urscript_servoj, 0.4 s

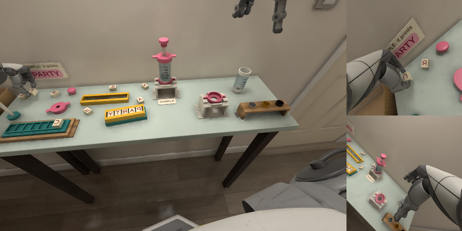R joints 20 121 12 110 -67 74 -150, 439 -352 337, 0 0 -100, 100 0 0, 104, tips 9 -10 133, 25 112 135, 7 113 135, -11 113 131. L joints 85 65 -92 86 72 -44 34, 802 354 50, 4 14 -99, -97 25 -1, 12, tips 15 -31 134, 16 -71 135, 7 -47 72, -11 -44 64. Torso joints 612. Base. Camera 128 -28 449, 62 -24 -75, -35 -94 0
servoj([0.3444, 2.1129, 0.2140, 1.9236, -1.1650, 1.2943, -2.6097]) # right
rq_move(0) # right
set_thumb([0.009, -0.010, 0.133]) # right
set_index([0.025, 0.112, 0.135]) # right
set_middle([0.007, 0.113, 0.135]) # right
set_ring([-0.011, 0.113, 0.131]) # right
servoj([1.4810, 1.1272, -1.5975, 1.5002, 1.2564, -0.7684, 0.5969]) # left
rq_move(226) # left
set_thumb([0.015, -0.031, 0.134]) # left
set_index([0.016, -0.071, 0.135]) # left
set_middle([0.007, -0.047, 0.072]) # left
set_ring([-0.011, -0.044, 0.064]) # left
set_torso([0.612])
set_base([0.000, 0.000, 0.0000])

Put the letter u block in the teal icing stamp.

servoj([0.3454, 2.1121, 0.2138, 1.9240, -1.1655, 1.2952, -2.6092]) # right
servoj([1.4837, 1.1347, -1.5923, 1.5083, 1.2806, -0.7665, 0.5706]) # left
rq_move(255) # left
set_thumb([0.017, -0.055, 0.126]) # left
set_index([0.020, -0.048, 0.127]) # left
set_middle([0.007, -0.048, 0.068]) # left
set_ring([-0.011, -0.046, 0.061]) # left
set_base([0.000, 0.000, -0.0002])
